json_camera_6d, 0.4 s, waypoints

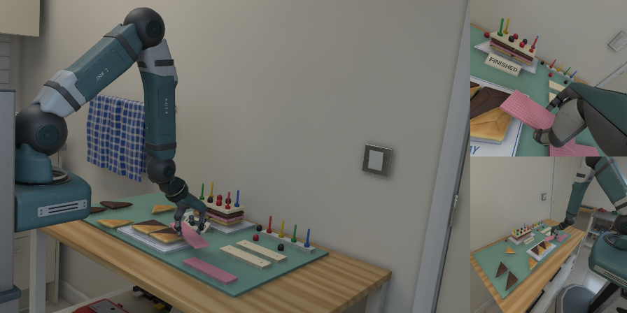R -132 217 1409, -16 93 33, 89 -1 46, 26, tips 15 18 124, 15 75 125, 6 44 68. Base. Camera 572, 10 -98 -19
{"arm": {"position": [-0.132, 0.217, 1.409], "rotation": [-0.437, -0.363, 0.823, 0.886, -0.012, 0.464], "gripper": 0.026, "thumb": [0.015, 0.018, 0.124], "index": [0.015, 0.075, 0.125], "middle": [0.006, 0.044, 0.068]}, "base": [0.000, 0.000, 0.000]}

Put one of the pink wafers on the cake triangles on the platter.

{"arm": {"position": [-0.209, 0.191, 1.463], "rotation": [-0.574, -0.394, 0.718, 0.793, -0.049, 0.607], "gripper": 0.012, "thumb": [0.015, 0.022, 0.124], "index": [0.015, 0.071, 0.125], "middle": [0.006, 0.044, 0.068]}, "base": [0.000, 0.000, 0.000]}
